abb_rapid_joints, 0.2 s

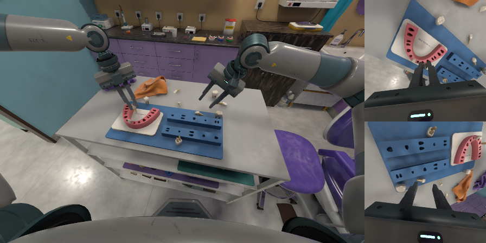R joints 91 42 -80 119 -92 76 -75, 570 -90 137, 21 35 -91, 41 82 41, 50. L joints 121 50 -119 113 -63 73 87, 527 243 138, -9 -18 -98, 55 -83 10, 16. Torso joints 656. Base. Camera 132 4 516, 63 3 -77, 5 -100 0
T_ROB_R: MoveAbsJ [90.8,41.6,-80.3,119.1,-92.2,75.6,-74.7], vmax, fine, tool0;
T_ROB_R: g_MoveTo 49.9;
T_ROB_L: MoveAbsJ [121.1,49.5,-119.3,112.8,-63.4,72.8,86.9], vmax, fine, tool0;
T_ROB_L: g_MoveTo 16.2;
Set_torso [655.9];
Set_base [0.0,0.0,0.0];

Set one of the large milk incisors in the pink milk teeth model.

T_ROB_R: MoveAbsJ [92.8,40.2,-83.3,115.3,-89.4,82.2,-47.3], vmax, fine, tool0;
T_ROB_L: MoveAbsJ [126.3,50.9,-125.3,119.4,-72.0,74.0,105.1], vmax, fine, tool0;
T_ROB_L: g_MoveTo 0.0;
Set_torso [654.4];
